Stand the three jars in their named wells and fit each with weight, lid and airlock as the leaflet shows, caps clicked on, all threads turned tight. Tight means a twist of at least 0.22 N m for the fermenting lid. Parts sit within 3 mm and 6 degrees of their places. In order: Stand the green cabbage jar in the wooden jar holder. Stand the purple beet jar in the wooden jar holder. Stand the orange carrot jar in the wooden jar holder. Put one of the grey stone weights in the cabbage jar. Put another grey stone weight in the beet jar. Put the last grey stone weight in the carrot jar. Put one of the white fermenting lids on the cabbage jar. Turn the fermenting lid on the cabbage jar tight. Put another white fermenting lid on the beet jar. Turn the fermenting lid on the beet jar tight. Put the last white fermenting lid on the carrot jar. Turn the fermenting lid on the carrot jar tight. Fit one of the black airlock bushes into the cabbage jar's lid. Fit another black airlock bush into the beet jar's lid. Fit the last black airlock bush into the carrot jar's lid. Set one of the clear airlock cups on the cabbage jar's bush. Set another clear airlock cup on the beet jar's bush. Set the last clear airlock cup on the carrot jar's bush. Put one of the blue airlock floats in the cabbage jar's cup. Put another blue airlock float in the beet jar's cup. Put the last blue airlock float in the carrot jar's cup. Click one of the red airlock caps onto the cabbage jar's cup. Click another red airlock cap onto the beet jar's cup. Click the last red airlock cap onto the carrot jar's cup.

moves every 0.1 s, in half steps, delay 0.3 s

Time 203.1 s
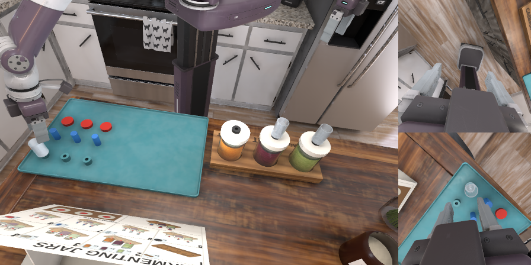C550 R392633354486598486432500574052e444538400 L619588444500600501423500437094e596478481

R497504501
R500500500499502502500
hold
hold
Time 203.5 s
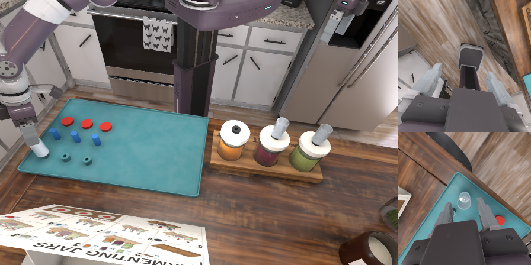C550 R386636354485598487436500576052e442547401 L619588444500600501423500437094e596478481

hold
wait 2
R505496503
hold
hold
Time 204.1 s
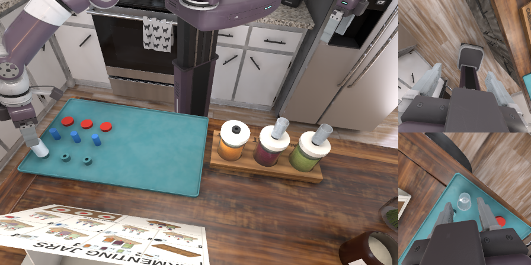C550 R385636354484598487436500577052e442547401 L619588444500600501423500437094e596478480

hold
R503514502
R505530503
R505538503
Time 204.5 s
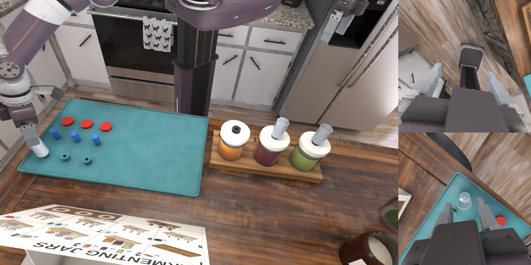C550 R386636354484598487436500577052e442547401 L620588444500600501423500437094e596478480

R502538501
R502536501
R503532502
R503516502
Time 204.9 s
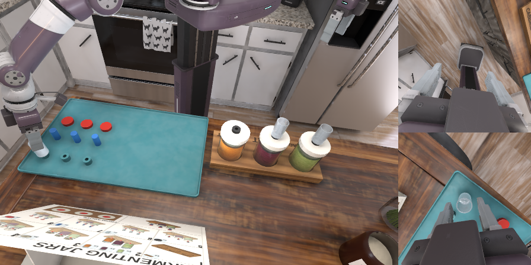C550 R386642354484598487436500577052e442552401 L619588444500600501423500437094e596478480

R501504503
R501498503
hold
hold
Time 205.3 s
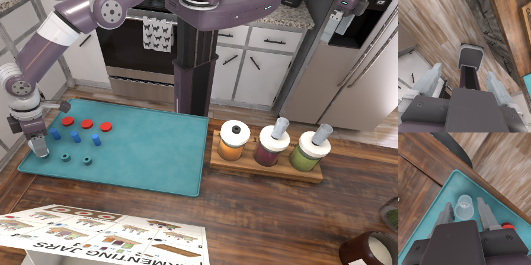C550 R387648354484598487436500577052e443560401 L619588443500600501423500437094e596478481

R501496503500500500472
hold
hold
R503498502
hold
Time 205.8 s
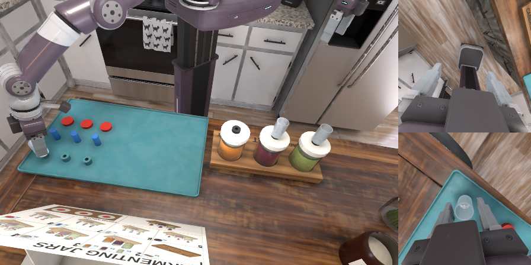C550 R386648354484598487436500577050e443560401 L619588444500600501423500437094e596478480

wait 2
R502490504
R502482504
R503468502
R509460504500498500500
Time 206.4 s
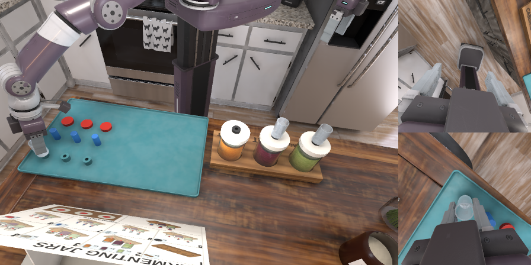C550 R386648354484598487436500577035e443560401 L619588444500600501423500437094e596478480

R521458504500494500500
R537464505500490500500
R557468504500488500500
R575470506501484498500
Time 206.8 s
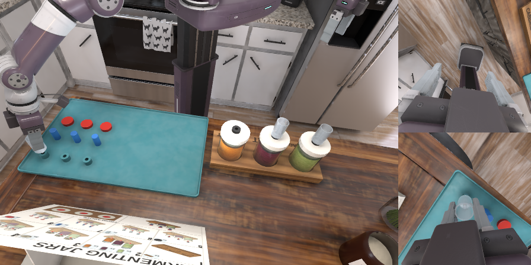C550 R387642354484598486435500576035e443552401 L619588443500600501423500437094e596478480

R594470509501478498500
R610470510501474498500
R622470510501472498500
R626470508501470498500
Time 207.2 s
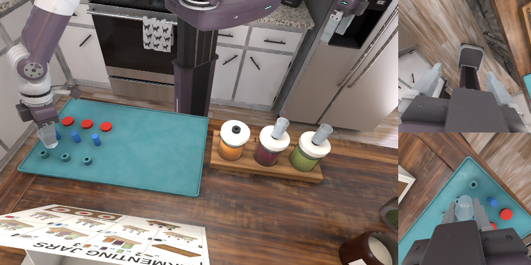C550 R397637354485598485429500571035e446536400 L619588444500600501423500437094e596478480

R629472508501468498500
R628472509502468497500
R628472509502470497500
R628472509501470498500
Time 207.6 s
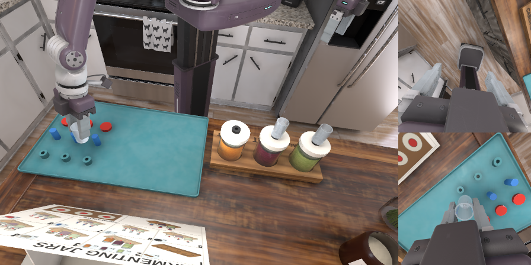C550 R421631356487598482417500556035e457519399 L620588444500600501423500437094e596478480

R629472510501468498500
R629472510501468498500
R630472509501470498500
R629470508501470498500
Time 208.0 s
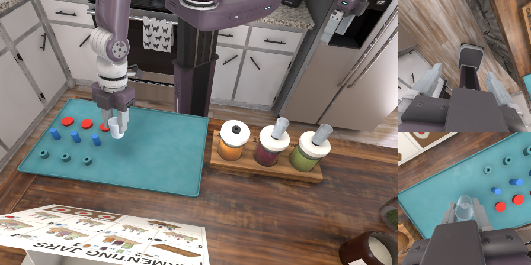C550 R451624358492598480406499534035e471508399 L620588443500600501423500437094e596478480

R629470508501470498500
R629470508499468497500
R630470509499468497500
R630470509501468498500
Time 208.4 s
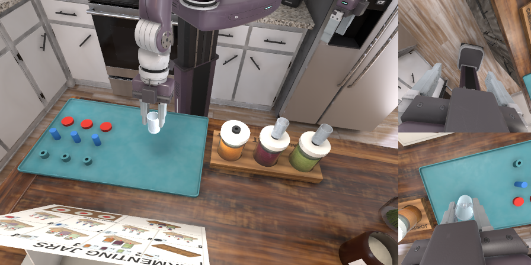C550 R477619359496598479401499513035e486500400 L620588443500600501423500437094e596478480

R630470509501470498500
R629470508502470497500
R620474507499472497500
R605480507499476497500
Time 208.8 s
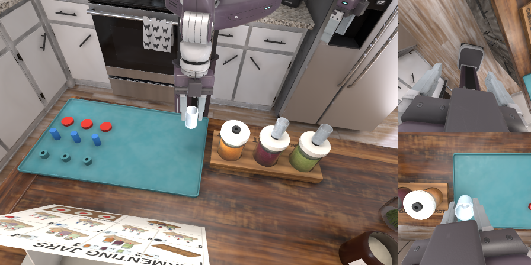C550 R503613361501598479400499490035e501494401 L620588444500600501423500437094e596478480

R586492508501480498500
R568502506501484498500
R546510503501490498500
R527512503499494497500
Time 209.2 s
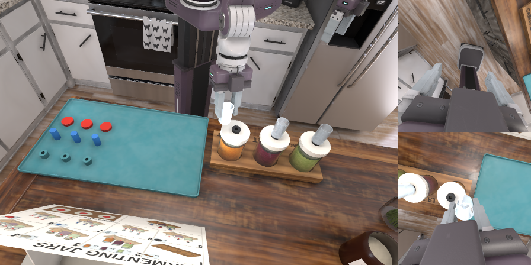C550 R526609362505598480404499473035e514490404 L620588444500600501423500437094e595478480

R513510502
R504506501
hold
hold
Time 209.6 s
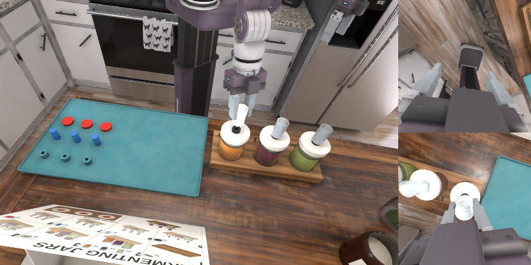C550 R534611363507598480406500466035e519492403 L620588443500600501423500437094e596478481

hold
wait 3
R498500503
hold
R498498503
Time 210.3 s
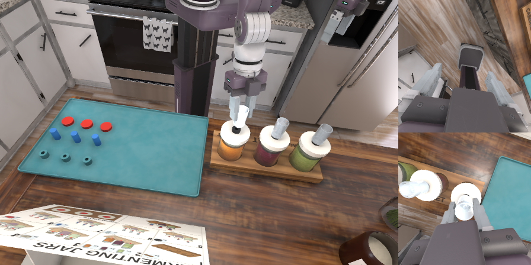C550 R534612363508598480406501466035e520493403 L620588443500600501423500437094e596478481

hold
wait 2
R499502502
R498506503
R499508504
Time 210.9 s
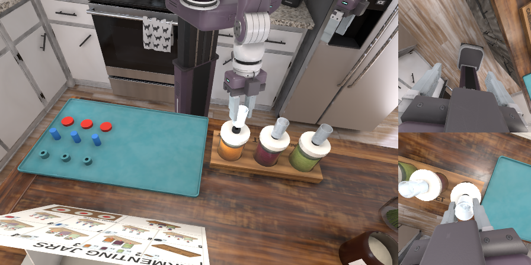C550 R534612363508598480406501466035e519493403 L620588444500600501423500437094e596478481

R501508503
R501510503
R498510503
R498510503
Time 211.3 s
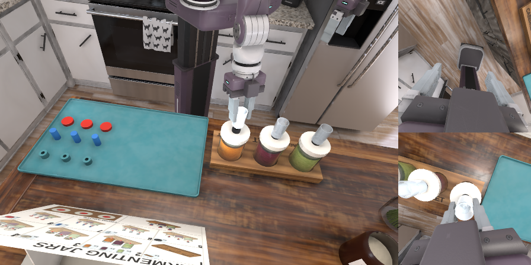C550 R534614363508598480406501466035e520494402 L620588443500600501423500437094e596478481

R499510502
R499510502
R499510502
R501510503
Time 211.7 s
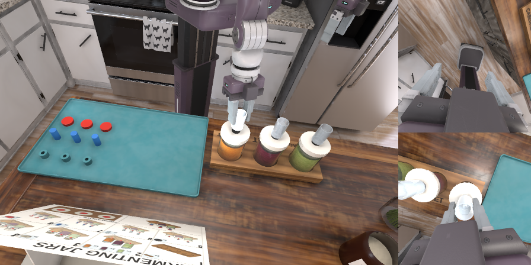C550 R534616363508598480406501466035e520496401 L620588443500600501423500437094e596478481

R501508503
R499498502
R499498504
hold
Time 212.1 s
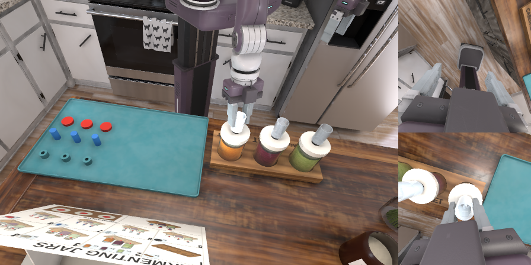C550 R534618363508598480406500466035e520498400 L620588444500600501423500437094e596478481

hold
hold
R499498502
R499498502500500500513
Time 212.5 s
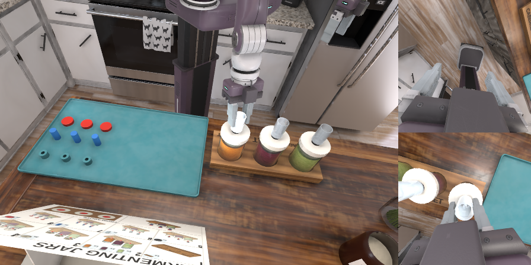C550 R534618363508598480406501466035e520498400 L620588443500600501423500437094e596478480

hold
hold
R499490504
R499480504
R498462503
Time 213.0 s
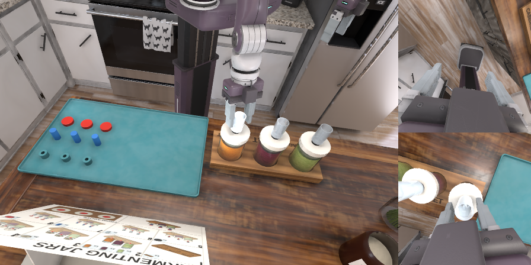C550 R534618363508598480406501466048e520498400 L620588444500600501423500437094e596478481

R496448502500500500494
R484450502502504501500
R470462502502508501500
R450474503502514501500
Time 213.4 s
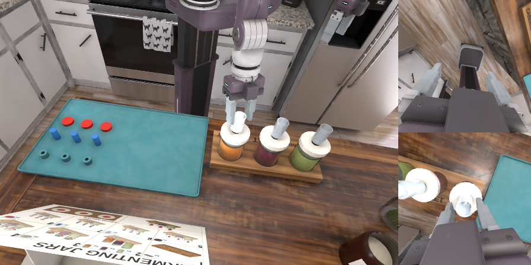C550 R534614363508598480406501466048e520495402 L620588443500600501423500437094e596478481

R434482502503518502500
R413496505505524503500
R396510506504530501500
R381526506504534501500
